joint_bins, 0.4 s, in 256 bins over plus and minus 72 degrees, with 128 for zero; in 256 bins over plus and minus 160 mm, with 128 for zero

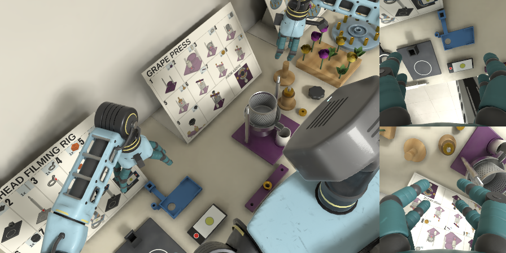R joints 109 59 -98 90 -78 91 75, 520 -300 246, 9 10 -99, -73 69 1, 38, tips 18 -26 131, 19 28 132, -19 28 131, -19 -28 131. L joints 118 66 -100 118 -73 98 -38, 401 255 253, 0 0 -100, 0 -100 0, 112, tips 19 66 131, 19 -66 131, -19 -66 131, -19 66 131. Torso joints 655. Base. Camera -52 271 1014, 53 -20 -82, -51 -85 -13

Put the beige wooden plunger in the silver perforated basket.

119 134 124 116 123 109 132 75 128 129 128 128 127 128 128 127 128 128 129 128 128 128 128 128 128 128 128 255 128 128 128 128 128 128 128 128 128 128 128 128 128 128 128 128
